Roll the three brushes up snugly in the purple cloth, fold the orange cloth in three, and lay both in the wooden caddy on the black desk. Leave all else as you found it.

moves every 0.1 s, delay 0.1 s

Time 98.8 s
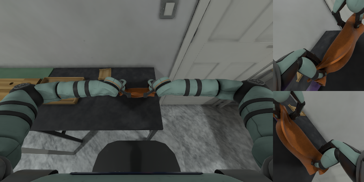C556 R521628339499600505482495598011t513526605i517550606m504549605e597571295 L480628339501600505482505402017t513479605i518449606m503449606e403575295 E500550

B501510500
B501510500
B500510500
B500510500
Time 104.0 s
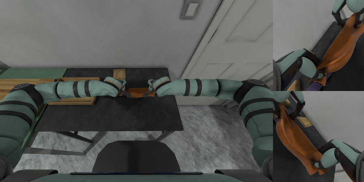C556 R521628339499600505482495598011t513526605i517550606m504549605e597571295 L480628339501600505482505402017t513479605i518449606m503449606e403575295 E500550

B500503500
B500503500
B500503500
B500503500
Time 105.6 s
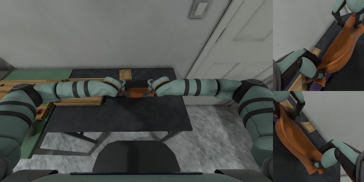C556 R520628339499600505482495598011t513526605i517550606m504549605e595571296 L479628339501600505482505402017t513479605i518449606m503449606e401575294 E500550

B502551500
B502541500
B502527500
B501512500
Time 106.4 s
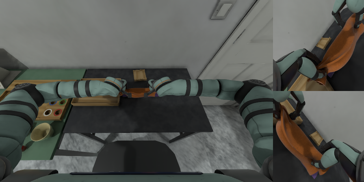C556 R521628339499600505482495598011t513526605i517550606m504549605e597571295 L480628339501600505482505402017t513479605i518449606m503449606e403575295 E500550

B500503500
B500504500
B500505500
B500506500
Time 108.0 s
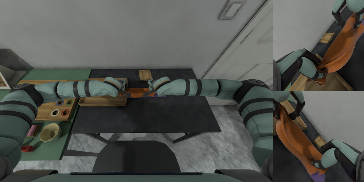C556 R521628339499600505482495598011t513526605i517550606m504549605e597571295 L480628339501600505482505402017t513479605i518449606m503449606e403575295 E500550

B501511500
B500511500
B500511500
B501510500
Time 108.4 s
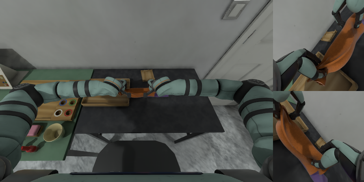C556 R521628339499600505482495598011t513526605i517550606m504549605e597571295 L480628339501600505482505402017t513479605i518449606m503449606e403575295 E500550

B501510500
B500510500
B500510500
B501509500
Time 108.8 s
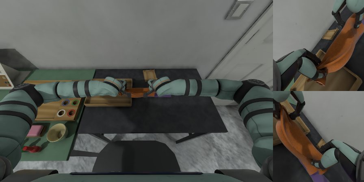C556 R521628339499600505482495598011t513526605i517550606m504549605e597571295 L480628339501600505482505402017t513479605i518449606m503449606e403575295 E500550

B501509500
B500509500
B500508500
B500507500
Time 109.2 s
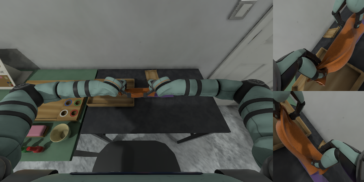C556 R521628339499600505482495598011t513526605i517550606m504549605e597571295 L480628339501600505482505402017t513479605i518449606m503449606e403575295 E500550

B500507500
B500507500
B501506500
B501505500
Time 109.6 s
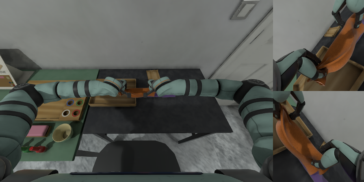C555 R521628339499600505482495598011t513526605i517550606m504549605e597571296 L480628339501600505482505402017t513479605i518449606m503449606e403575295 E500550

B500504500
B500503500
B500502500
B500502500
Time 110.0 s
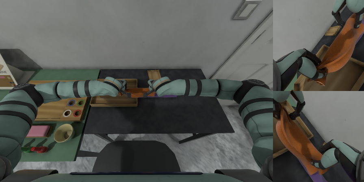C556 R521628339499600505482495598011t513526605i517550606m504549605e597571295 L480628339501600505482505402017t513479605i518449606m503449606e404575295 E500550

hold
hold
hold
hold
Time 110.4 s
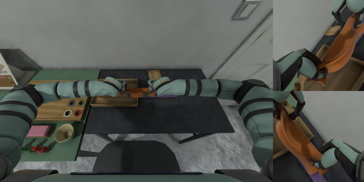C556 R521628339499600505482495598011t513526605i517550606m504549605e597571295 L480628339501600505482505402017t513479605i518449606m503449606e404575295 E500550

R491499504 L491499504
R479500510501500500500 L479500509501500500500
R467500515502500500500 L466501515502500500500
R458501520503500501500 L458502520503500499500
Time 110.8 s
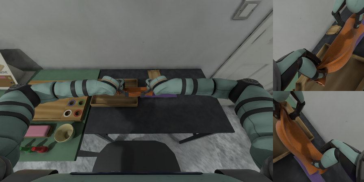C555 R516629341499600505482494598011t513526605i517549606m504549605e592572298 L476628341501600506482506402017t513479605i518449606m503449606e400574293 E500550

R455501522503500501500 L455502522503499499500
R455501521503499500500e454503512 L455502522502499500500e479487487
R456502521504499501500i500498499e453501510 L456502522503500500500e482487488
R460504520e454503505 L459504520503500500500e486492489
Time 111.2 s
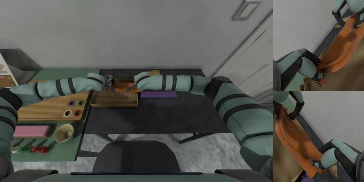C556 R498630351499600509482491598011t513526605i517550606m504549605e574575303 L457630351502600509483509402017t513479605i518449606m503449606e390569287 E500550

R471512514502500501500e464506500 L470512514e494501493
R484520508 L483520507e501509497
R494523503 L494523502501500500500e504514499
R500521500 L500521500
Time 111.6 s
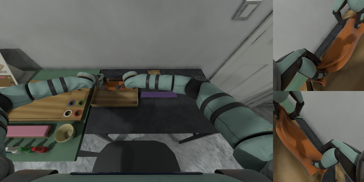C556 R485636358498599511482489598011t513526605i518549605m504549605e559577304 L444636358502599511483511402017t513479605i518449606m503449606e387569283 E500550

R501515499 L501515499
R501509499501500500500 L501508498
R501504498 L501503499
hold
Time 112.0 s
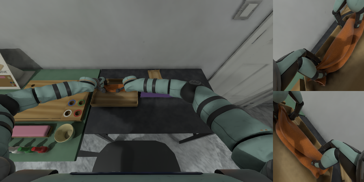C556 R484643358498599511482488598011t513526605i518549605m504549605e556581302 L443643358502599512483512402017t513479605i518449606m503449606e388573282 E500550

L501498499
hold
Ri500499500 Li500502500
Rt500496500i500506501m499505501 Lt499501500i500496501m500495500
Rt500485501i500517501m499517501 Lt499510500i500484500m500484500
Rt500479500i500524500m500522500 Lt500517499i500477499m500482499
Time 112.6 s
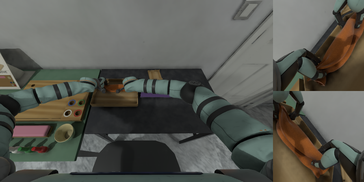C556 R484644358498599512482488598013t513525605i518551606m504550605e556581302 L443644358502599512483512402019t513480605i518448606m503448606e388574283 E500550

R501498499t500482499i500520499m500518499 Lt500516499i499479498m500481499
Rt500489499m500512499 Lt500510500i499488499
Lt500504500i500496500
Rm500503500
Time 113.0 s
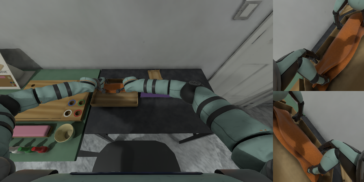C556 R484644358498599512482488598056t513505605i518574606m503572605e556581302 L443644358502599512483512402058t513496604i518425605m503427606e388574283 E500550

R501497499 L501497499
R501491499 L501491499
R501484499 L501484499
R503476498 L503476498
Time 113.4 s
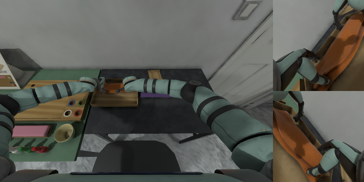C556 R484642358498599512482488598060t513503604i518576605m503575605e557581302 L443642358502599512483512402060t513497604i518424606m503424605e388573283 E500550

R508472497e512486506 L508471497
R521477494499499502500 L522476496499500499500
R533486492498498503500 L537485493498501498500
R539494491498498503500 L546493492498502498500e520507517
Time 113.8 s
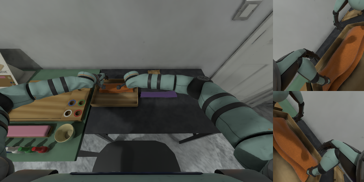C555 R489633357497599512482488598060t513503604i518576605m503575605e564576305 L448633357503599512483512402060t513497604i518424606m503424605e388569284 E500550

R539499491497499503500 L549498491498502497500e524510518
R538501491497499503500 L549500491498501497500e526513516
R537501490498498502500 L549500490498501497500e529514516
R537500490498498502500 L549500490498502497500e531513515
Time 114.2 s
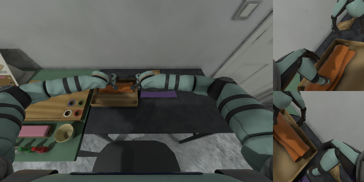C556 R504632353492599508480490597060t513503604i518576605m503575605e582575301 L468632353507599508481509402060t513497604i518424606m503424605e397573291 E500550

R537501491497498503500 L549500490499502497500e533512514
R537500491497498503500 L549499490499501497500
R537501490498499503500 L549500490498501497500
R537500491498499503500 L549500490498502497500
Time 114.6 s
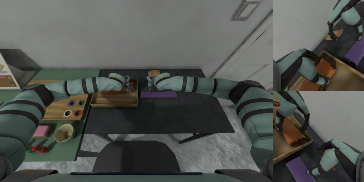C556 R520632349487599505477492597060t513503604i518576605m503575605e598572295 L490632349512599505480508402060t513497604i518424606m503424605e411579297 E500550

R536500491497498502500 L549500490498502497500
R536500491497498502500e525484483 L548499490499502497500e539505507
R536500491498498503500e524483482 L548499491499501496500e539503506
R536500491498498503500 L548500491498501496500
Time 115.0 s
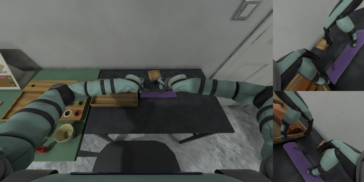C556 R536633346483599501475495597060t513503604i518576605m503575605e610567286 L512633345516599501477505403060t513497604i518424606m503424605e428582301 E500550

R534500491498499502500 L545500490498502497500
R525500493498499502500 L534498493
R515499495 L520498495500501498500
R506498498 L508499497500500498500
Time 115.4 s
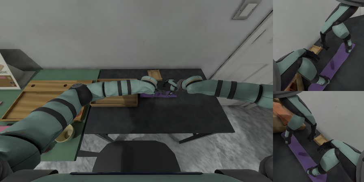C556 R550634342479598498473496596060t513503604i518576605m503575605e619561278 L531633342519598498476503403060t513497604i518424606m503424605e444584301 E500550

hold
hold
R499499499
hold
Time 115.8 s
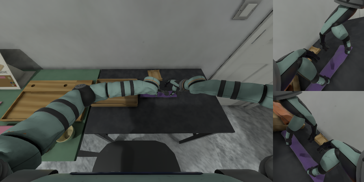C556 R552633342479598498473496596060t513503604i518576605m503575605e620560277 L534633341521598498476503403060t513497604i518424606m503424605e446584301 E500550

hold
hold
R497498498 L498498499
hold
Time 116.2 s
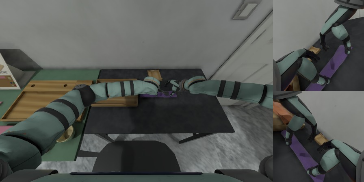C556 R552634342479598498473496596060t513503604i518576605m503575605e620560277 L534634341521598498476503403060t513497604i518424606m503424605e446584301 E500550

R499499499
hold
hold
R503505501 L503506501
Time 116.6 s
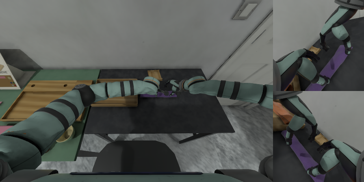C556 R552634342479598498473496596060t513503604i518576605m503575605e620560277 L534633341521598498476503403060t513497604i518424606m503424605e446584301 E500550

R507513503 L507514503
R509520504 L509520504500501500500
R509523504500501500500 L508523504e516504495
R505520502 L504521502e512504495
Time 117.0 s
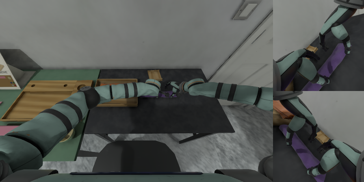C556 R556641343479598497473497596060t513503604i518576605m503575605e619563277 L537641343520598498475503403060t513497604i518424606m503424605e450586299 E500550

R501516499 L501515500e507505495
R500510499 L499509499e505504496
R499505499 L498505499e503502498
R499501499 L499502499
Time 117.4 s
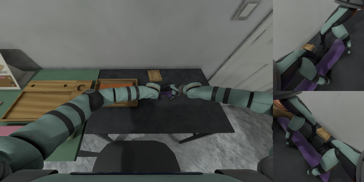C555 R557648344479598497474497596060t513503604i518576605m503575605e617568277 L538648344521598498475503403060t513497604i518424606m503424605e454588297 E500550

hold
hold
Rt500503500i500498500m500497500 Lt500497500i500501500m500503500
Rt500509500i500492500m500492500 Lt500491500i500507500m500508500
R499499499t500512500i500489500m500488500 Lt500487500i500511500m500512500
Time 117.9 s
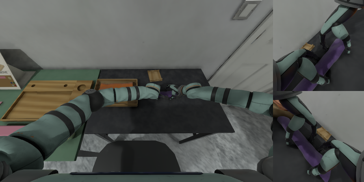C555 R557648344479598498474496596058t513504604i518574605m503575605e617569278 L538648344521598498475503403059t513497604i518425606m503425605e454588297 E500550

Rt500512500i500489500m500488500 Lt500488500i500510500m500512500
Rt500511500i500488500m500488500 Lt500489500i500511500m500512500
Rt500510500i500488500m500488500 Lt500490500i500513500m500512500
Rt500509500i500494500m500495500 Lt500490500i500507500m500505500
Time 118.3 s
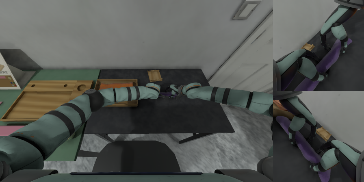C555 R557648344479598498474496596030t513518605i518561606m503561605e617569278 L538648344521598498475504403033t513484605i518438606m503439605e454588298 E500550

Rt500503500i500495500m500495500 Lt500497500i500507499m500505500
Rt500501499i500497499m500499500 Lt500495499m500503500
Rt500505498i500493498m500497499 Lt500496499i499506499m500501500
Rt500510498i500492498m500497499 Lt500492498i499508498m500502499
